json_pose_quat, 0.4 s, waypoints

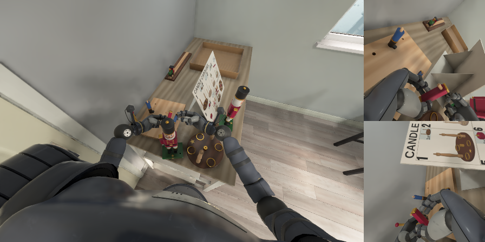R 462 138 195, -26 96 6, 86 26 -45, 29, tips 14 25 125, 24 69 126, 7 69 126, -9 40 66, -22 39 59. L 444 206 158, 41 -88 -24, -73 -47 50, 15, tips 15 -31 124, 24 -61 125, 7 -61 125, -10 -43 56, -22 -41 51. Base. Head 17 56. Camera 118 21 696, 53 16 -83, 29 -96 0
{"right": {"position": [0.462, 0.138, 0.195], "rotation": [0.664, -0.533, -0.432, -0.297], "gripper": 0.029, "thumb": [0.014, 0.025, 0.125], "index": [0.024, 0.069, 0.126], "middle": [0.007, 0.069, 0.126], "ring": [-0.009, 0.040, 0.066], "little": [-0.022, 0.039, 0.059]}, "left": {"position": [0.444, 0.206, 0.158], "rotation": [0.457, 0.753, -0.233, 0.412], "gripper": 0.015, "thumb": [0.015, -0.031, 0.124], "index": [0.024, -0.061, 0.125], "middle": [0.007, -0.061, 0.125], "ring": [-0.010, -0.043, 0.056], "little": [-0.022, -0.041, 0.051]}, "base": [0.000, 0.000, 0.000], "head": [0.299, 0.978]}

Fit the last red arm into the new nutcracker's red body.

{"right": {"position": [0.462, 0.147, 0.195], "rotation": [0.666, -0.531, -0.432, -0.297], "thumb": [0.015, 0.025, 0.125]}, "left": {"position": [0.430, 0.197, 0.165], "rotation": [0.475, 0.713, -0.263, 0.444], "gripper": 0.001, "thumb": [0.017, -0.048, 0.119], "index": [0.023, -0.053, 0.122], "middle": [0.006, -0.053, 0.122], "ring": [-0.010, -0.044, 0.055], "little": [-0.021, -0.041, 0.051]}}
